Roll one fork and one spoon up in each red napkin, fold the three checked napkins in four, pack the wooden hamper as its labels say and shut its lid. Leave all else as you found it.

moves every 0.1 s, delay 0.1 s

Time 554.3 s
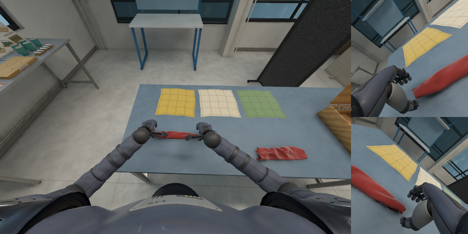C555 R542661334500599510503490599055t515512624i521582626m504582625r487582622l472584609e602619252 L471660339501599510497510401054t515488624i521418625m504419625r488417622l472415609e413623253 E500554

R511484496t500502500r500499500l500499500 L489484492t500499500i500501500m500501500
R512486496t500501500m500499500 L488486492499500500500
R511487496499500500500t500501500r500498500l500498500 L488488492r500501500l500501500
R511489496t500505500i500497500m500498500r500499500 L489490493t501494500i500503500m500502500
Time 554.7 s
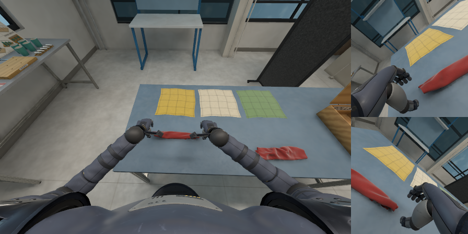C555 R546654333500600510503490599054t515513624i521581626m504582625r487582622l472583609e607616251 L466653336501600509497509400053t515488624i521419625m504419625r488418622l472416609e408621251 E500554

R509491497t500501500i500499500m500499500 L491492493t501500500i500501500m500501500
R505496498 L495495496t500501500
R502499499 Lt500502500
hold
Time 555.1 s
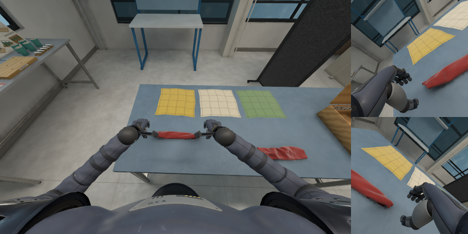C555 R550650331500600509503491600050t515515624i521580626m504580625r487581622l472582609e611613250 L462650334501600509497509400051t515486624i521421625m504420625r488419622l472417609e404619249 E500554

hold
hold
B500500503
B499500509
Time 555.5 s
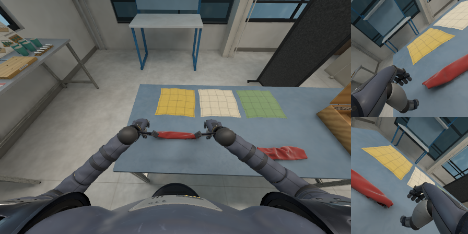C555 R550650331500600509503491600051t515514624i521580626m504580625r487581622l472582609e611613250 L462650334501600509497509400051t515486625i521420625m504420625r488419622l472417609e404619249 E500554

B498500517
B498500525
R499499500 L499500499 B498500531
B497500537
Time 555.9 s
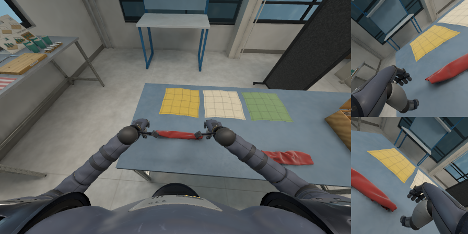C555 R550650331500600509503491600051t515514624i521580626m504580625r487581622l472582609e611613249 L462650334501600509497509400051t515486625i521420625m504420625r488419622l472417609e404619251 E500554

R499500500 B496500543
B495500549
L499500499 B495500555
B495500560
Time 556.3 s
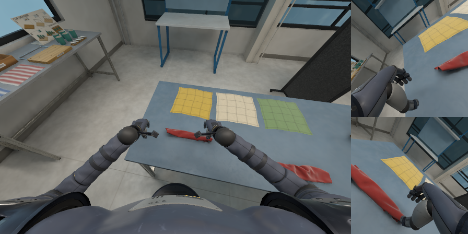C555 R550650331500600509503491600051t515514624i521580626m504580625r487581622l472582609e611613248 L462650333501600509497509400051t515486625i521420625m504420625r488419622l472417609e404619251 E500554

R499500500 B494500565
R499500501500499500500e502497502 B494500569
Re503497502 B494500574
B493499577
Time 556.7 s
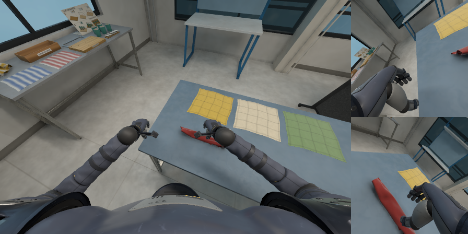C555 R550650331500600509502491600051t515514624i521580626m504580625r487581622l472582609e611613250 L462650333501600509497509400051t515486625i521420625m504420625r488419622l472417609e404619249 E500554

B493499580
L499499499 B493499582
B493499583
B492499584
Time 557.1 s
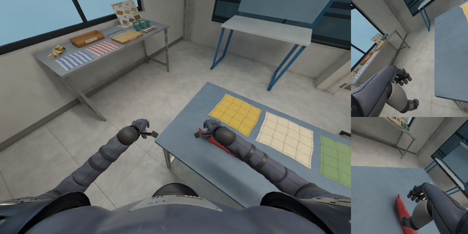C555 R550650332500600509502491600051t515514624i521580626m504580625r487581622l472582609e612613248 L462650333501600509497509400051t515486625i521420625m504420625r488419622l472417609e405619252 E500554

B492499585
B492499586
B493499586
B493499584
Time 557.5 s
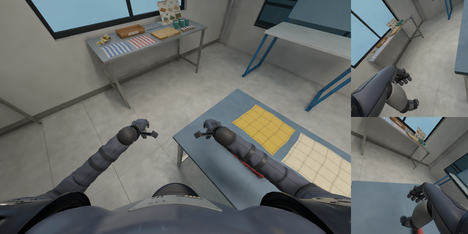C555 R550650332500600509502491600051t515514624i521580626m504580625r487581622l472582609e611613251 L462650333501600509497509400051t515486625i521420625m504420625r488419622l472417609e404619249 E500554

B493499582
B493499580
B493499577
B493499574
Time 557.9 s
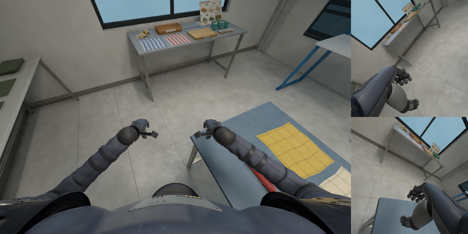C555 R550650332500600509502491600051t515514624i521580626m504580625r487581622l472582609e612613248 L462650333501600509497509400051t515486625i521420625m504420625r488419622l472417609e404619252 E500554

L501500500 B494500570
B495500566
B495500562
B495500557
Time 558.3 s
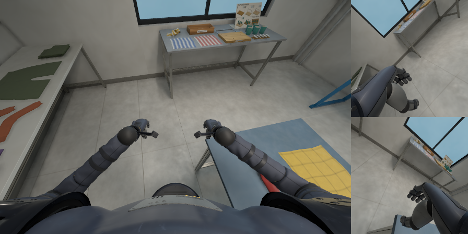C555 R550650332500600509502491600051t515514624i521580626m504580625r487581622l472582609e612613249 L462650333501600509497509400051t515486625i521420625m504420625r488419622l472417609e405619251 E500554

B495500551
B496500545
R501500499 B497500539
L501500501 B497500532
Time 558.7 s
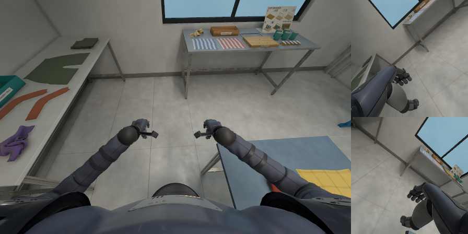C555 R550650332500600509502491600051t515514624i521580626m504580625r487581622l472582609e612613250 L462650333501600509497509400051t515486625i521420625m504420625r488419622l472417609e404619251 E500554

L501500501 B498500526
B499500519
B499500512
R501500500500501500500 L501500500 B499500505
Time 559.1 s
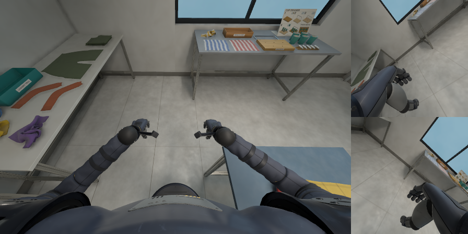C555 R550650331500600509502491600051t515514624i521580626m504580625r487581622l472582609e612613250 L462650333501600509497509400051t515486625i521420625m504420625r488419622l472417609e404619249 E500554

B497500501
B491500500
B483500500
B476500499
